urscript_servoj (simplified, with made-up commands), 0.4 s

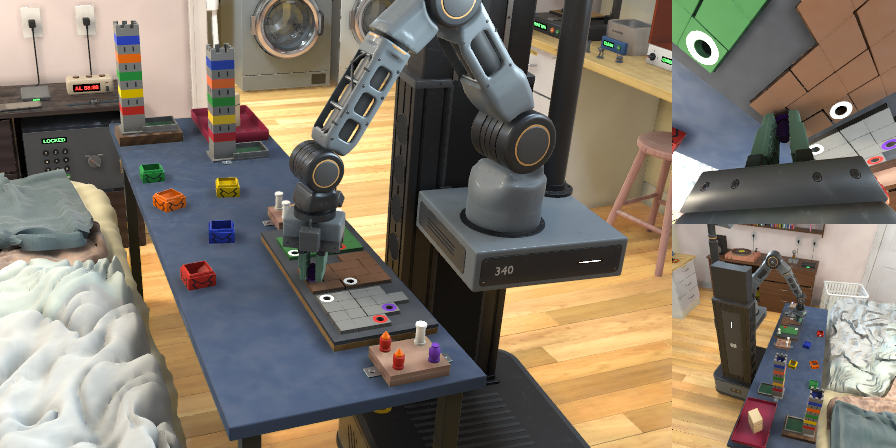R joints 79 28 119 0 33 -53, 136 -385 41, 0 -1 -100, 42 91 -1, 15. Torso joints 359. Base. Camera 1347 -699 707, -87 25 -42, 27 96 3
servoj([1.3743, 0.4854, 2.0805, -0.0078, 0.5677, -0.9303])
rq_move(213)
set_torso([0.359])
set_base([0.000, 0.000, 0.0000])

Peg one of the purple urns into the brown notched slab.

servoj([1.3760, 0.4997, 2.0768, -0.0025, 0.5641, -0.9364])
rq_move(255)
set_torso([0.357])
